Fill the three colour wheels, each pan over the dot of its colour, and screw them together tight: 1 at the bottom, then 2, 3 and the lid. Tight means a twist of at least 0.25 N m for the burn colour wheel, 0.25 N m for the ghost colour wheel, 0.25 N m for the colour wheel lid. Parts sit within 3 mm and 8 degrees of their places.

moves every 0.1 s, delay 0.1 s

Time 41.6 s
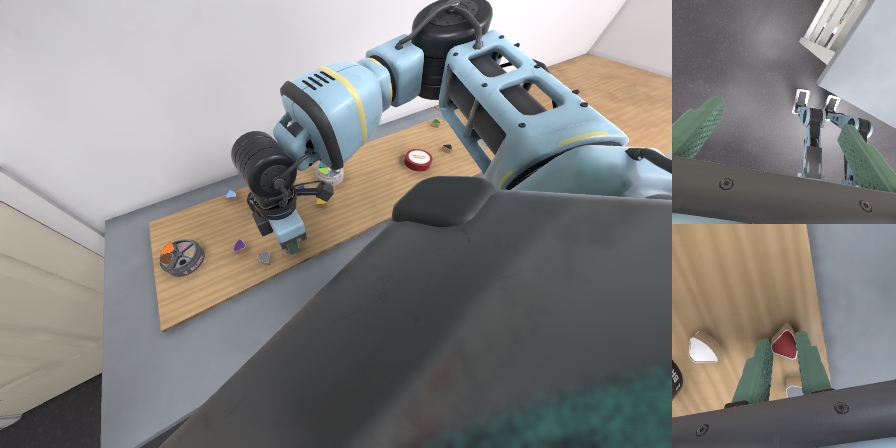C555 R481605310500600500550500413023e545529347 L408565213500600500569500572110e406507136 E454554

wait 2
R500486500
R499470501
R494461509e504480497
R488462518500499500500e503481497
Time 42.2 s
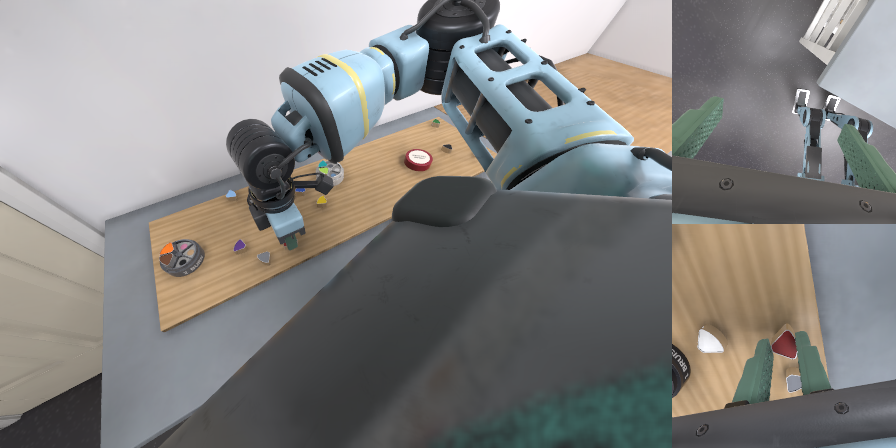C555 R481599310500600500550500413023e546526347 L409565213500600500569500572110e406507136 E454554

R480477531500497500500e498491498
R473494542500496500500e492501499
R471504547500496500500e486508499
R472507545500496500500e483508498
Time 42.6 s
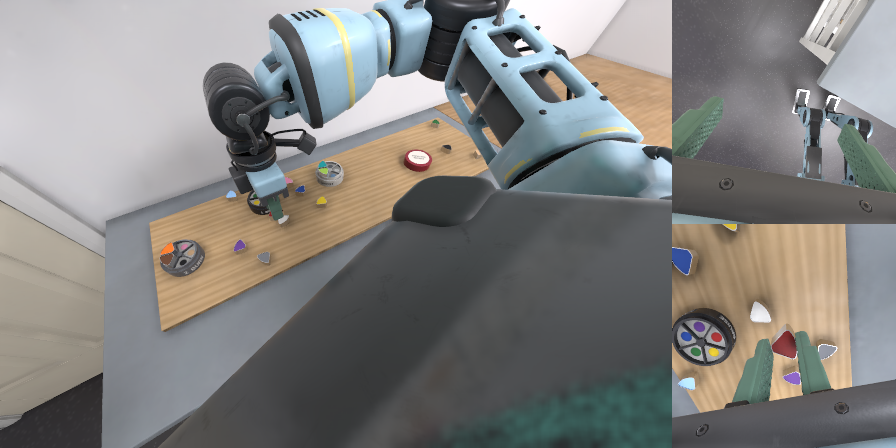C555 R473589323500600500553500415023e545522346 L408566213500600500569500572110e406507136 E454554

R477506535500497500500
R484504525501498500500
R492502513
hold
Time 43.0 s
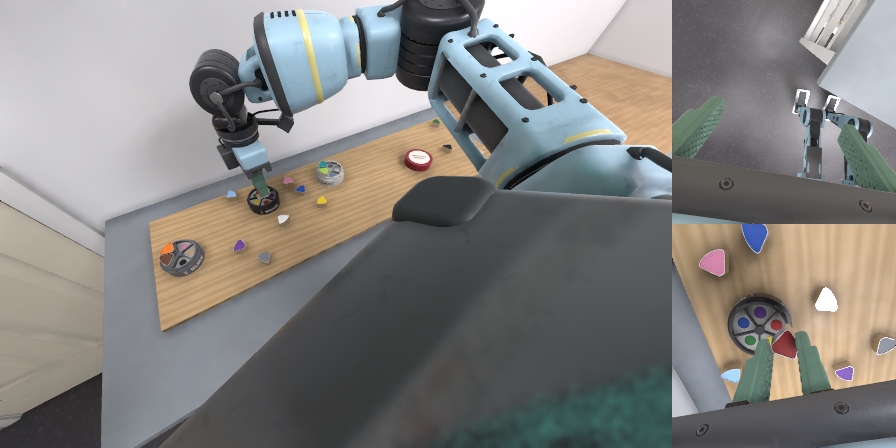C555 R463591338500600499557499418023e539525345 L408565213500600500569500572110e406507136 E454554

hold
hold
R500506500500499501500
R501512501
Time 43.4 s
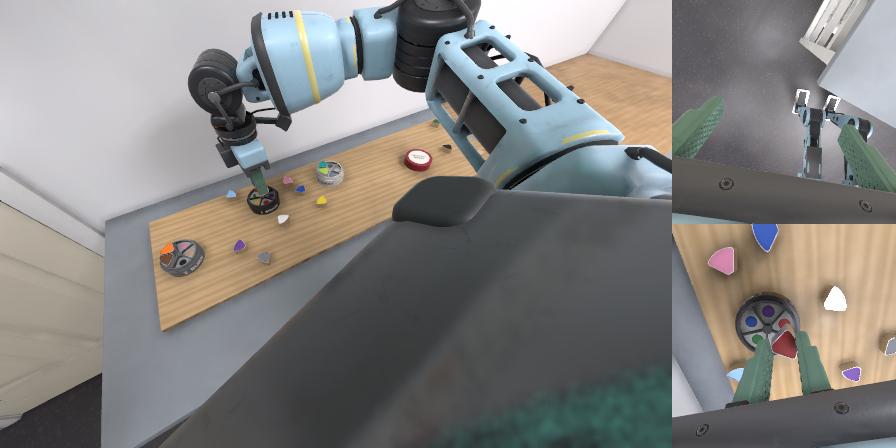C555 R462591339500600500557500418023e538525345 L408565213500600500569500572110e406507136 E454554

R501515501
R500514500
R500512499
R500509500
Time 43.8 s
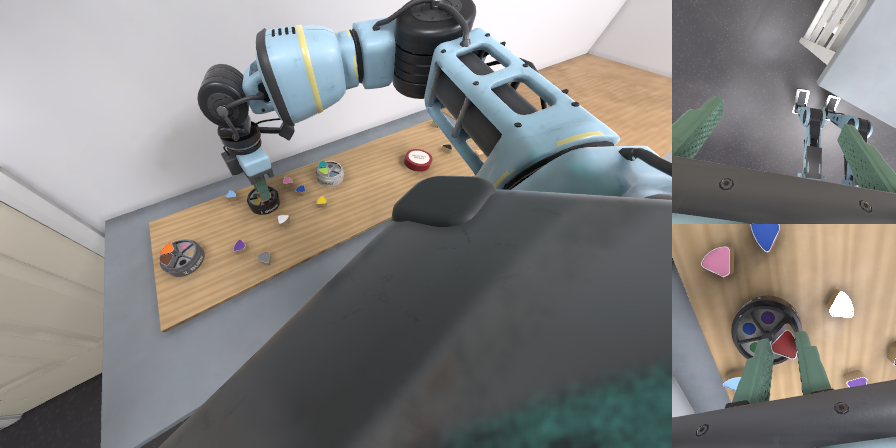C555 R462597339499600500557500418023e538528345 L408565213500600500569500572110e406507136 E454554

R500506500
R500504500
R500502500
hold
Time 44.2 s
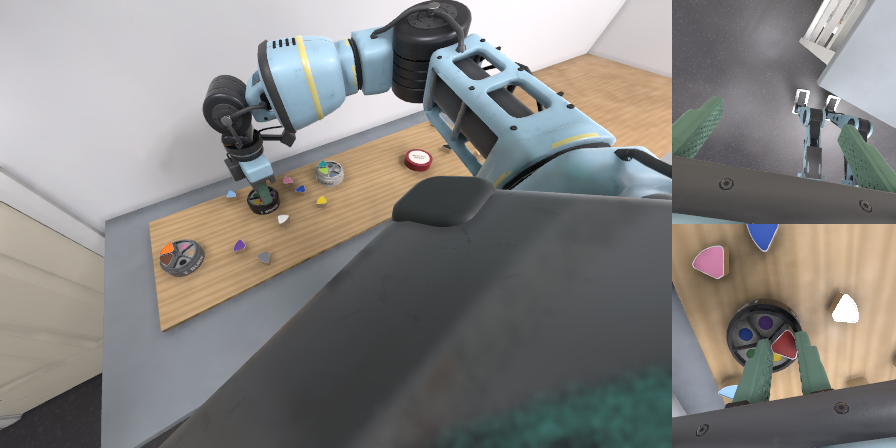C555 R462600339499600500557500418023e538530345 L408565213500600500569500572110e406507136 E454554

hold
R500500500500500500505
hold
hold
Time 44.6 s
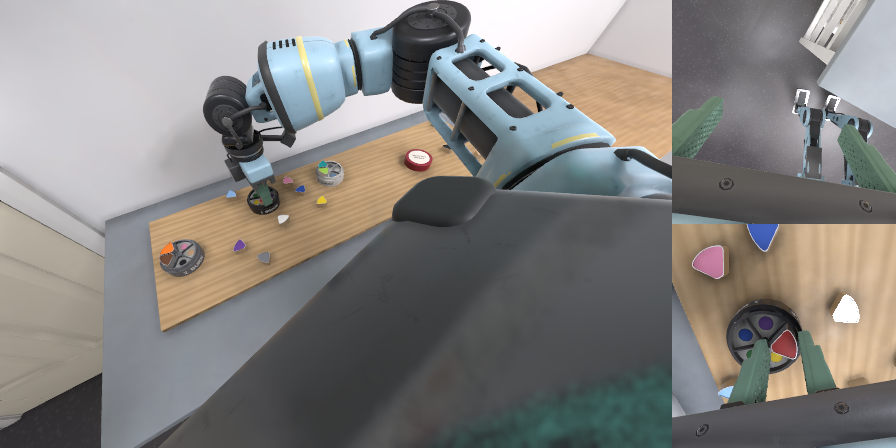C555 R462600339499600500557500418028e538530345 L408565213500600500569500572110e406507136 E454554

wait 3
R500495500
R502489501500499500507
R510487506500497500500
R520489512500494500500
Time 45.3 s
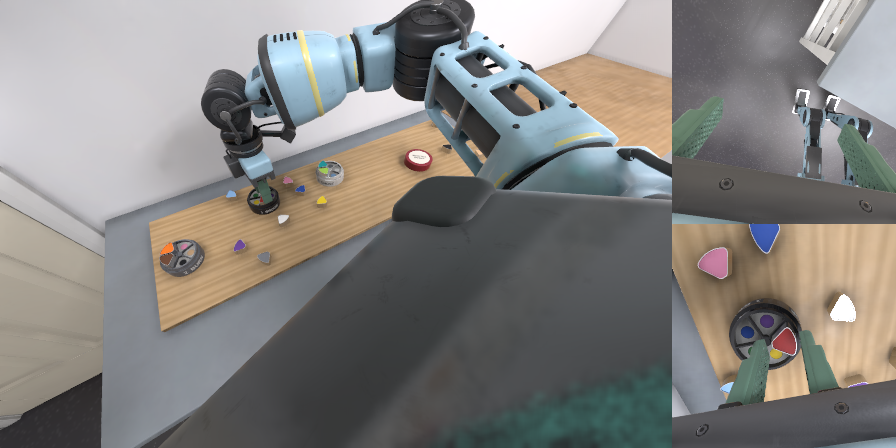C555 R463597340499600500558500419035e539529345 L408565213500600500569500572110e406507136 E454554

R533497520500491500500
R541505525500489499500e538503507
R536508522499490499500e533503505
R526506515499492499500e524502502
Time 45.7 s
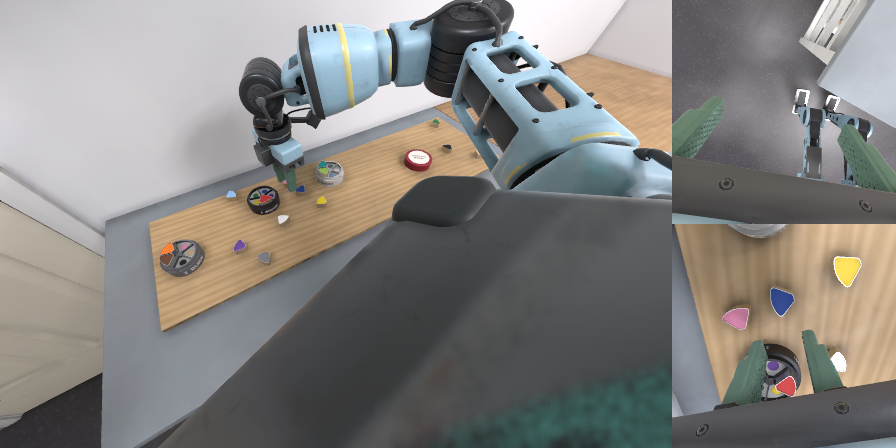C555 R477597349500600500569500428035e552529348 L408566213500600500569500572110e406507136 E454554

R514504508500496499500
hold
hold
R499506500500500501500
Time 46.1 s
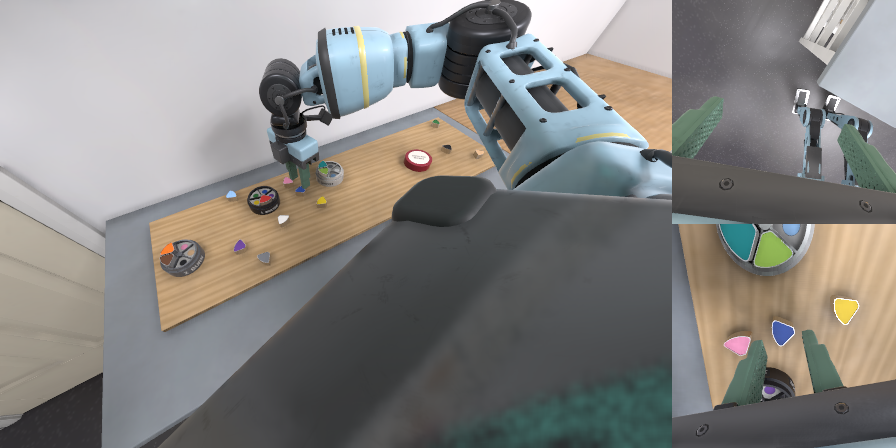C555 R482598352500600500573500431035e558530348 L408566213500600500569500572110e406507136 E454554

R499513500
R500515500
R500513500501500500500
R500510500
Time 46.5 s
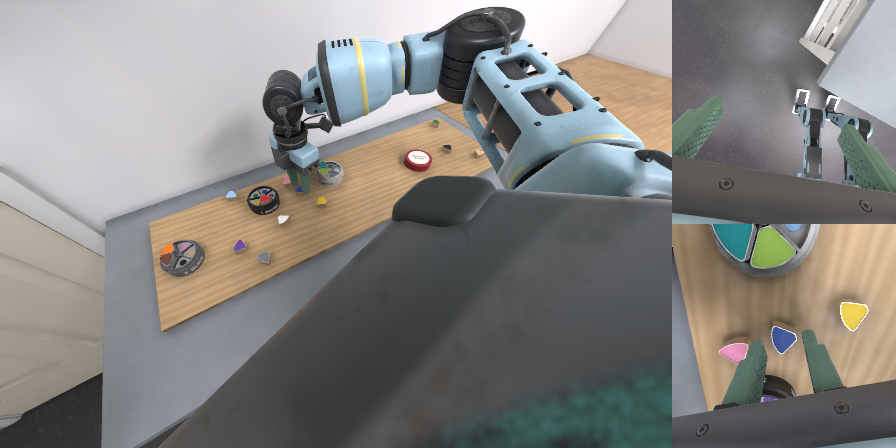C555 R482603352499600500573500431035e558532348 L408566213500600500569500572110e406507136 E454554

R500506500
R500503500
hold
hold
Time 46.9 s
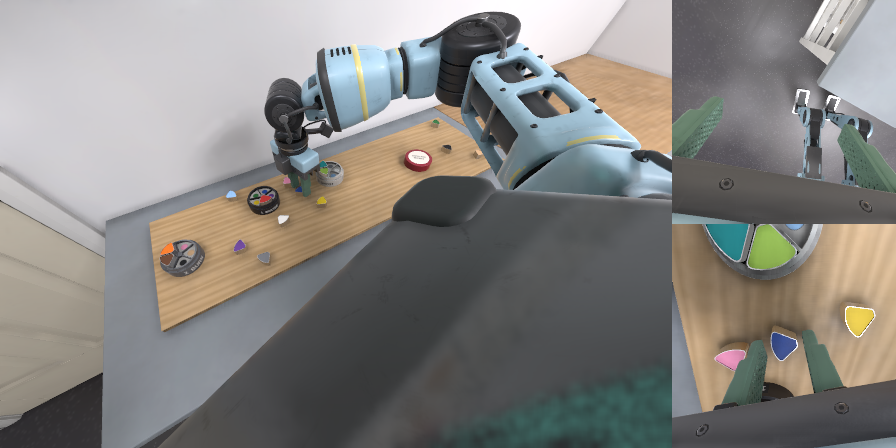C555 R482605352499600501573501431035e558533349 L408566213500600500569500572110e406507136 E454554

R500499500500500500485
R500500500
hold
hold
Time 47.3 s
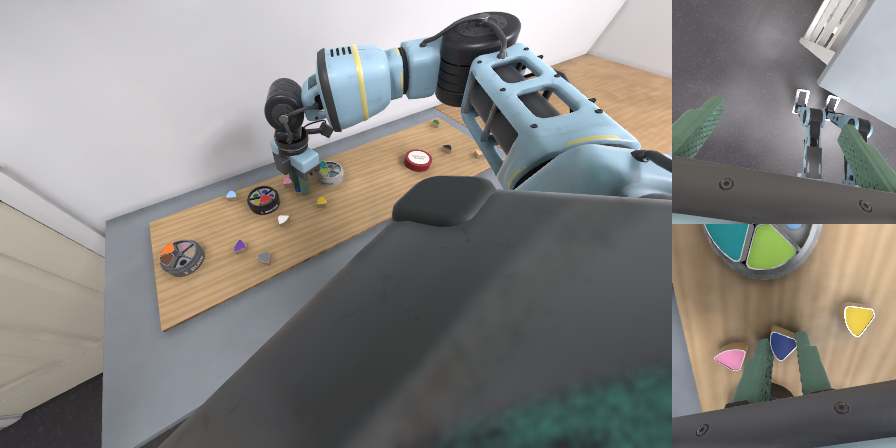C555 R482605352499600501573501431023e558533349 L408566213500600500569500572110e406507136 E454554

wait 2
R500486500
R498471500500502500500
R488463499500512500500e493483497
R477465497500524500500e479480496
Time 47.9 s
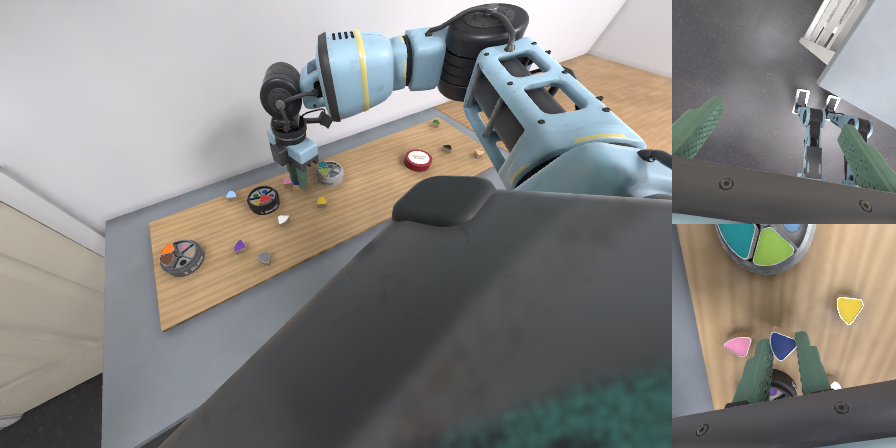C555 R481597352499600501570501429023e558531348 L408566213500600500569500572110e406507136 E454554

R462479494500538500500
R454496493500547500500
R458504494500543500500
R470505495500532500500
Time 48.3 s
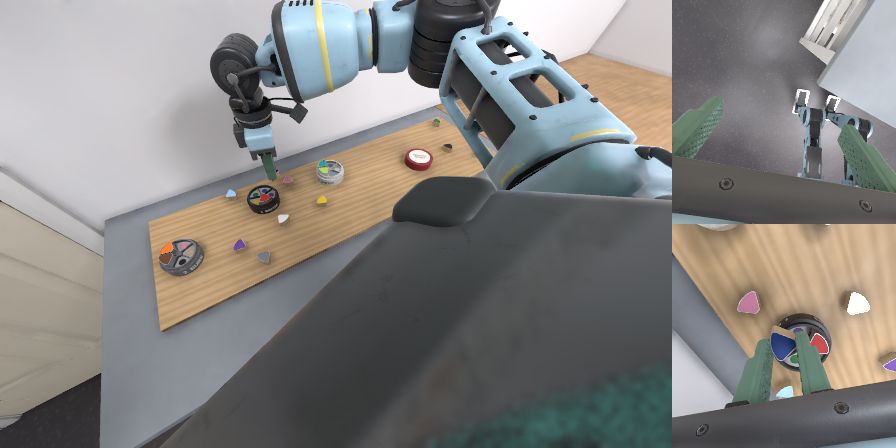C555 R465589349500600500520500402023e544525346 L409565213500600500569500572110e406507136 E454554

R485502498500517501500
R496501499
hold
hold
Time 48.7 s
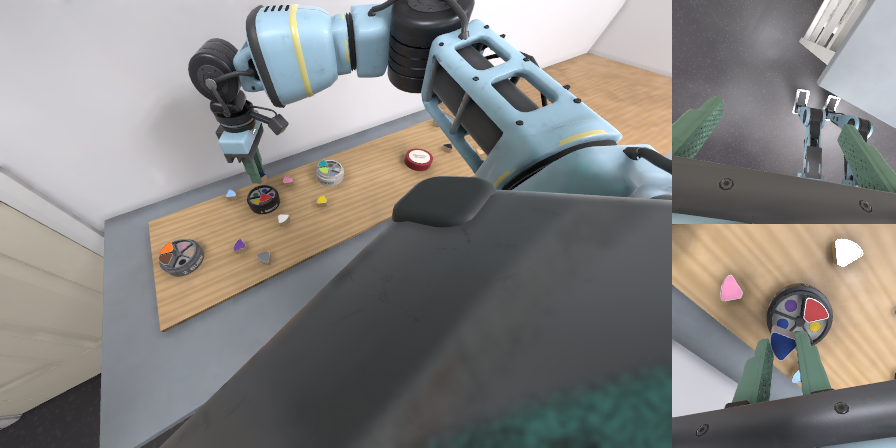C555 R459590348499600500498500400023e536525344 L409565213500600500569500572110e406507136 E454554

R500505500
R500511500
R501514501
R501512501501500500500
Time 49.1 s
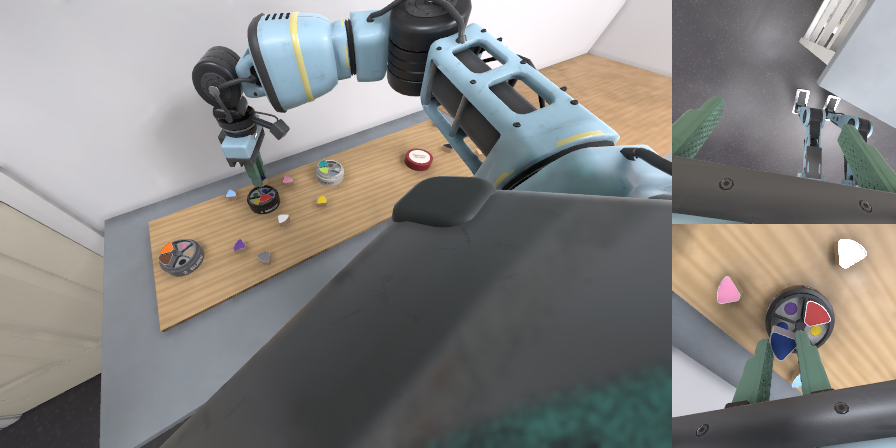C555 R460593348500600500498500400023e536527344 L409565213500600500569500572110e406507136 E454554

R500510500
R500508499
R500506500
R500504500
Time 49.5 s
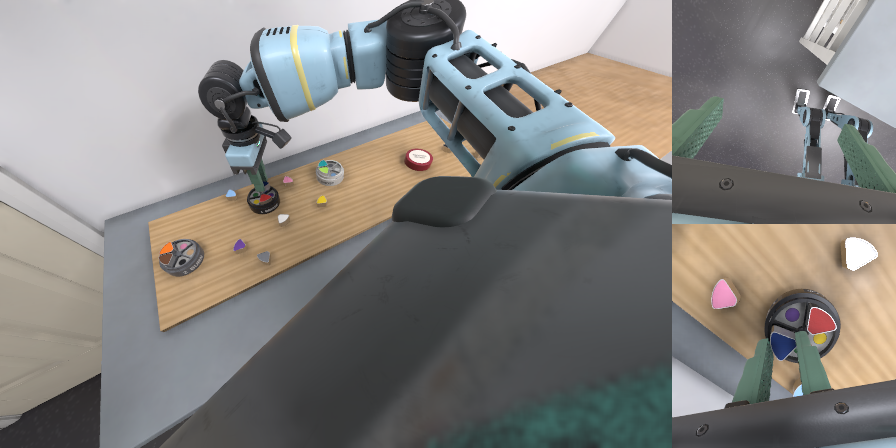C555 R460598348500600500498500400023e536529344 L409565213500600500569500572110e406507136 E454554

hold
hold
hold
R500500500500500500510
R500500501500500500505
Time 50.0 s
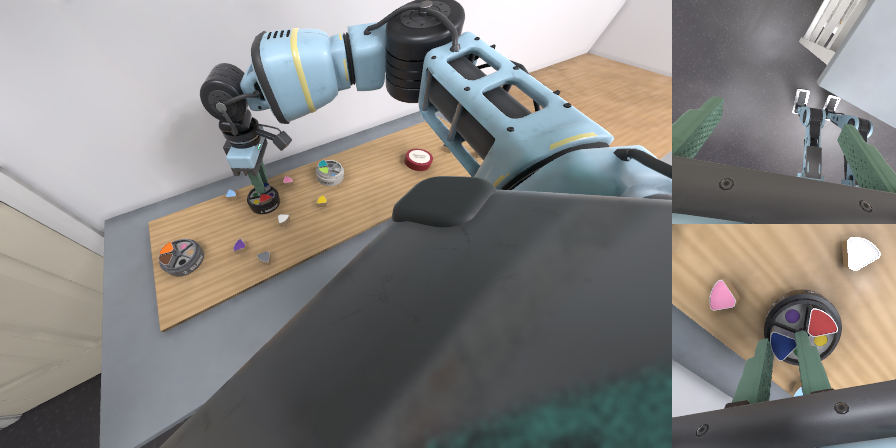C555 R460598348500600501498501400023e536529344 L409565213500600500569500572110e406507136 E454554

hold
R500500500
hold
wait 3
R500495500
